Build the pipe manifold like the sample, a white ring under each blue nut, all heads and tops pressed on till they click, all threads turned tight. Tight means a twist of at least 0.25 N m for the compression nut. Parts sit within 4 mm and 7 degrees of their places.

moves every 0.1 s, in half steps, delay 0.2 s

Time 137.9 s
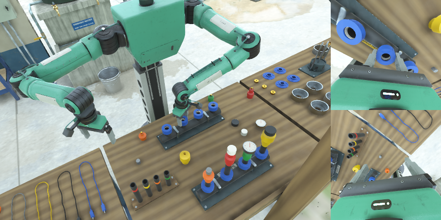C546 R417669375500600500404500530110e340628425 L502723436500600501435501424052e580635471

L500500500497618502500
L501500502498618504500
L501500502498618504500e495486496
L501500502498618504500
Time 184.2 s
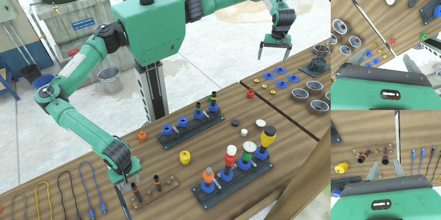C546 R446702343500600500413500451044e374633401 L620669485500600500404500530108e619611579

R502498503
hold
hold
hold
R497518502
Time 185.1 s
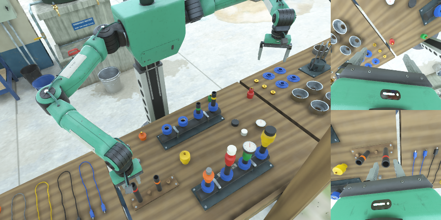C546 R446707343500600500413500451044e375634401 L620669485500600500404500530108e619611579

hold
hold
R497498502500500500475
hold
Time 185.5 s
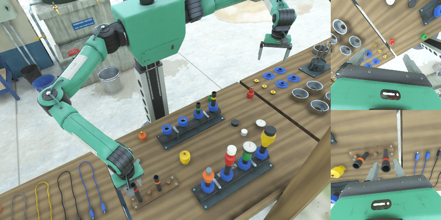C546 R446712343500600500413500451044e375636401 L620669485500600500404500530108e619610579

R498498501
hold
hold
R498498501498500501494
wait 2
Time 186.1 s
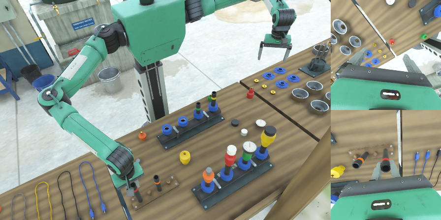C546 R446712343500600500413500451024e375636401 L620669485500600500404500530108e619611579

hold
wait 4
R497478502
R497458502
R501444504
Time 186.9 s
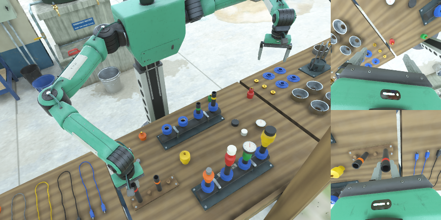C546 R446711343499600500413499451024e375636401 L620669485500600500404500530108e619611579

R505444514500498500500
R521450541502496499500
R538460569502492499500
R551468591500488500500
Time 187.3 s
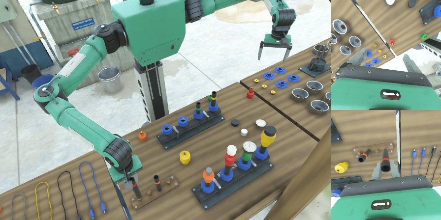C546 R447700345500600500413500450024e374632401 L620669485500600500404500530108e619611579

R559472603500486500500
R560474609502484499500
R560472609502482499500
R559474607503480501500e531490486
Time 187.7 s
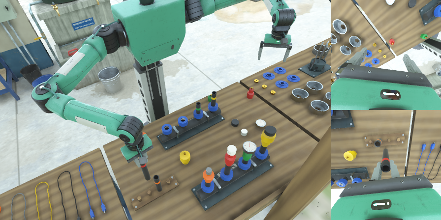C546 R458694364500600499418499442024e372631402 L620669485500600500404500530108e619611579

R562474608501480502500
R562472608500480500500
R560472609502480499500
R559474607502480499500
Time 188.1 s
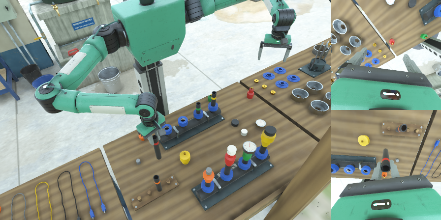C546 R471688387500600499427499431024e377629399 L620669485500600500404500530108e619611579

R559474607502480499500
R559472607500480500500
R559472607500482500500e590486482
R559474607501484502500
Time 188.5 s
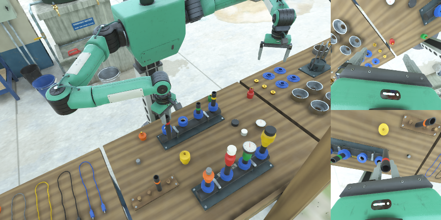C546 R484683409500600499438500421024e390628395 L620669485500600500404500530108e619611579

R557476604503486501500
R547486589502488499500
R535500568
R517518539500496500500
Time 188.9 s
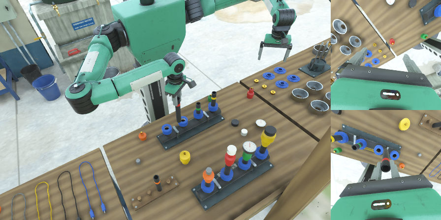C546 R497678431500600500448500415024e410626392 L620669485500600500404500530108e619611579

R504528517
R498522504
R497508499
hold
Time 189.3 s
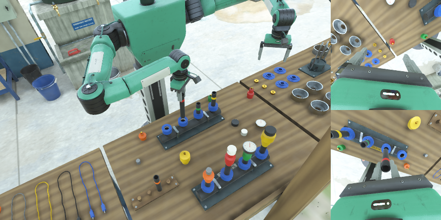C546 R501682439499600500450500413024e420628393 L620669485500600500404500530108e619611578

hold
R493512500499500498500
R492526498498500497500
R492530498
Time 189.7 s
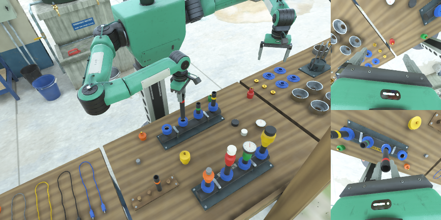C546 R501682439500600500450500413024e420629393 L620669485500600500404500530108e619611579

R496524501
R497514502
hold
R498500501
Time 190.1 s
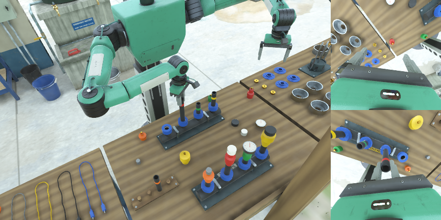C546 R500688438501600499450500414024e419632393 L620669485500600500404500530108e619611579

hold
hold
hold
R496512501
R496526501
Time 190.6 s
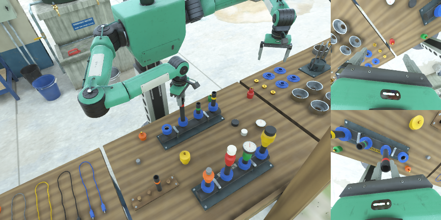C546 R500689438501600499450500414024e419632393 L620669485500600500404500530108e619611579

R497532502
R498530501
R498524501
R496518501
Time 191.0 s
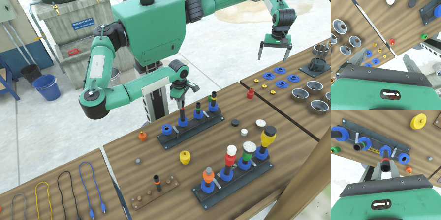C546 R500694438501600499450500414024e418635393 L620669485500600500404500530108e619611579

hold
hold
hold
R498502501500500500540
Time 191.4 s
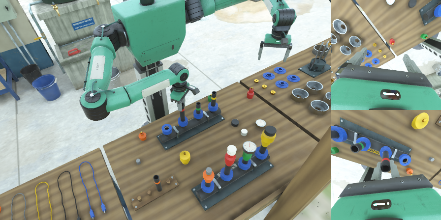C546 R500697438501600499450500414024e418637393 L620669485500600500404500530108e619611579

R498502501500500500540
R497500499500500500538
hold
hold
R497498502
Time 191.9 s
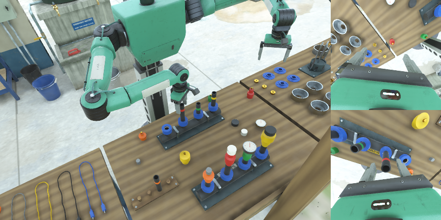C546 R500697438501600499450500414064e418638393 L620669485500600500404500530108e619611579

R497504502503500505500
R497512502510500515500
R496520501515500526500
R496524501519500535500
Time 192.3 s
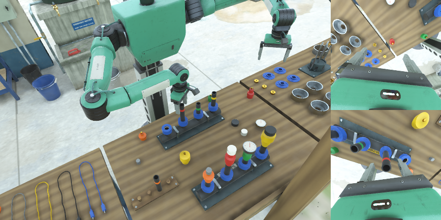C546 R500698439500600500450500414068e419638394 L620669485500600500404500530108e619611579

R494524502524500542500
R495524503525500543500
R495530503523500540500
R494540502517500532500
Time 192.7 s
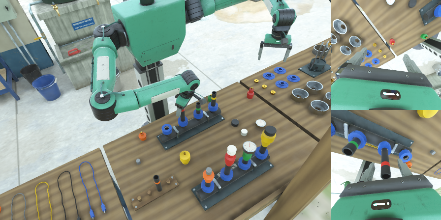C546 R499703439475596514450500413068e427640395 L620669485500600500404500530108e619611579

R493556500512500521500
R494570499
R497572499501500502500
R497558499
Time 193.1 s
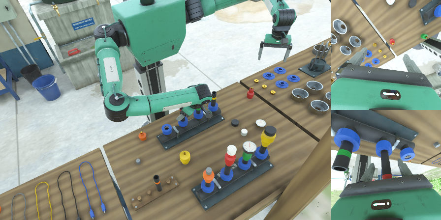C546 R499711439453584527450500413068e436647398 L620669485500600500404500530108e619611579

R498538501499500498494
Re507502503
hold
hold
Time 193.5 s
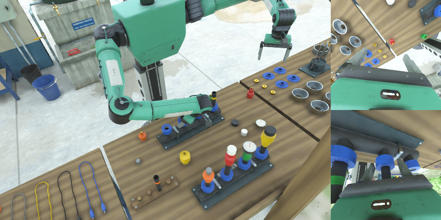C546 R499724439452584527450500413062e438654400 L620669485500600500404500530108e619611579

R496500501500500500485
hold
hold
R496498498
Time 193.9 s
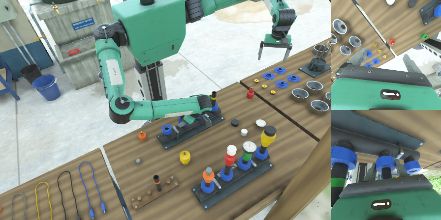C546 R499724439453584527450500413052e438653400 L620669485500600500404500530108e619611579

R496498498500500500494
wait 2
R496498498500508500500
R496498498500518500500
R497498499500526500500
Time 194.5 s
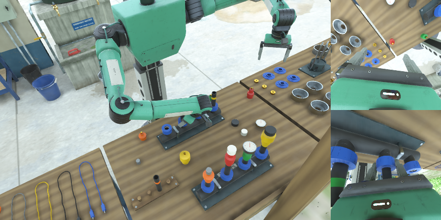C546 R499724439453584527450500413052e438653400 L620669485500600500404500530108e619611578

R497498499500532500500
R497498499500534500500
R497498499500534500500
R497498499500534500500
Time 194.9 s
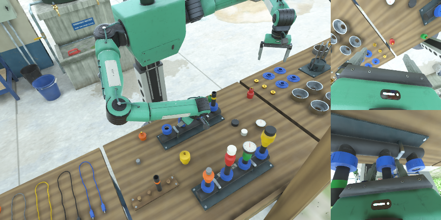C546 R499724439458584535436500423052e434654400 L620669485500600500404500530108e619611578

R497498499500534500500
R497498499500534500500
R497498499500534500500
R497498499500534500500
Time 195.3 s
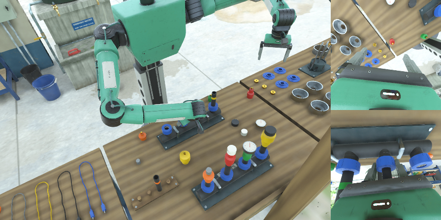C546 R500724440468584544419500441052e428656399 L620669485500600500404500530108e619611579

R497498499500534500500
R497498499500534500500
R496498498499534498500
R496498498499534498500
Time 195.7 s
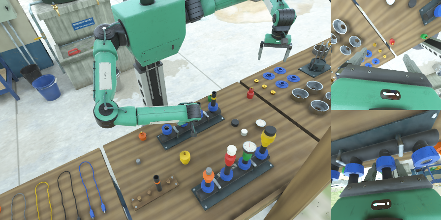C546 R500724440479584551407500463052e421657399 L620669485500600500404500530108e619611579

R496498498499534498500
R496498498499532498500
R496498498499528498500
R496498498499524498500
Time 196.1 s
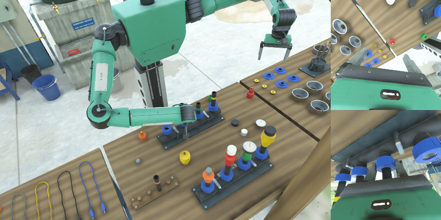C546 R500724440492584554401500487052e414658399 L620669485500600500404500530108e619611579

R496498498499522498500
R496498498499516498500
R496498498499512498500
hold
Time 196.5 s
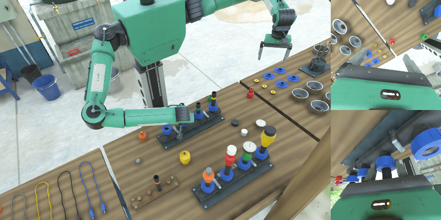C546 R500724440502584555400499505052e408659399 L620669485500600500404500530108e619611579

hold
R497498499500500500500
hold
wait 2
R497498499500500500516
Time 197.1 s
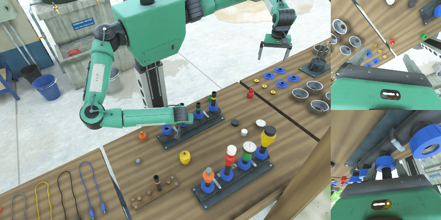C546 R501724440505584555401499510052e407659400 L620669485500600500404500530108e619611579

hold
hold
R497498502
hold
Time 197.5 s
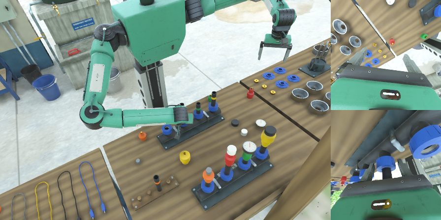C546 R501724440505584555401499510068e407659400 L620669485500600500404500530108e619611579

R496500501499494498500
R494500499499486498500
R494498499500478500500
R497498499500472500500
R498498501500468500500
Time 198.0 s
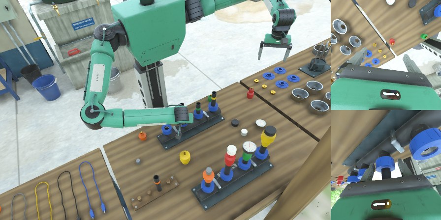C546 R500725439502584554400500503068e408659399 L620669485500600500404500530108e619611579

R496498501500468500500
R496498501500468500500
R496500501500468500500
R496498501500468500500
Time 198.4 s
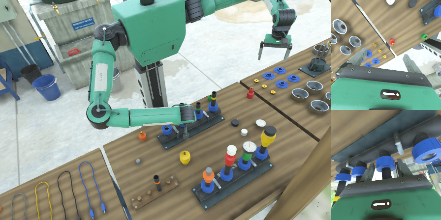C546 R500724439489584554402500480068e414659399 L620669485500600500404500530108e619611579

R496498501500470500500
R497498499500478500500
R497500499
hold
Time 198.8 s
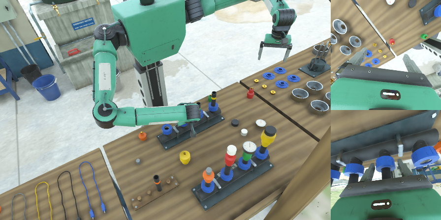C546 R500724439478583550409500459068e421658399 L620669485500600500404500530108e619611579

R497498502500500500479
hold
hold
hold
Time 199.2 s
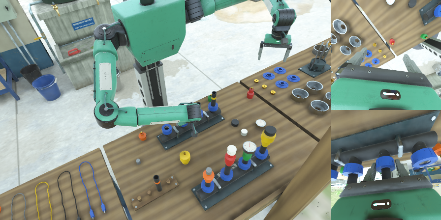C546 R500725439477583550410500457052e422658399 L620669485500600500404500530108e619611579

hold
R494498499498500501495
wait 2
R496498501498508501500
R496498501498516501500
R496498501500522500500
R496498501500526500500
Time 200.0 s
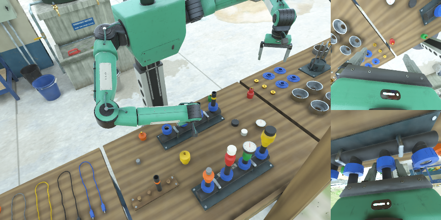C546 R500725439478584550409500459052e422658399 L620669485500600500404500530108e619611579

R496498501500520500500
hold
R496498501500508500500
hold
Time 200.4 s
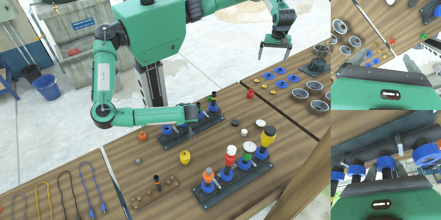C546 R500725440483584552405500470052e418659399 L620669485500600500404500530108e619611579

R496498501500500500500
hold
hold
R496498501
R496498501500500500516
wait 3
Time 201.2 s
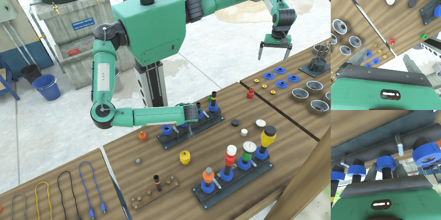C546 R500725440484584552405500470052e418659399 L620669485500600500404500530108e619611579

hold
hold
R498476501500506500500
R497450499500508500500
R497416499
